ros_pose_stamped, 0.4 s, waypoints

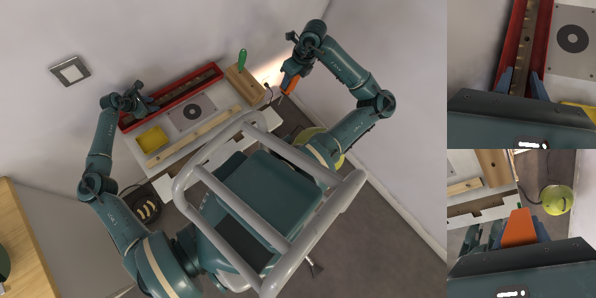R 306 -440 199, 0 0 -100, -2 -100 0, 42. L 622 -16 29, 12 -63 -77, -99 1 -16, 37. Base. Camera 43 95 884, 27 -25 -93, -60 -80 4
right_pose: {position: {x: 0.3059, y: -0.4400, z: 0.1992}, orientation: {x: -1.000, y: 0.008, z: -0.001, w: 0.001}}
right_gripper: {position: 0.0418}
left_pose: {position: {x: 0.6215, y: -0.0164, z: 0.0286}, orientation: {x: 0.643, y: -0.685, z: 0.287, w: 0.185}}
left_gripper: {position: 0.0373}
base: {forward: 0.0000, left: 0.0000, turn_left: 0.000}

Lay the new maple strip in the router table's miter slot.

right_pose: {position: {x: 0.3053, y: -0.4399, z: 0.2000}, orientation: {x: -1.000, y: 0.008, z: -0.001, w: -0.007}}
right_gripper: {position: 0.0318}
left_pose: {position: {x: 0.6215, y: -0.0164, z: 0.0406}, orientation: {x: 0.643, y: -0.684, z: 0.288, w: 0.187}}
base: {forward: 0.0003, left: -0.0005, turn_left: 0.001}
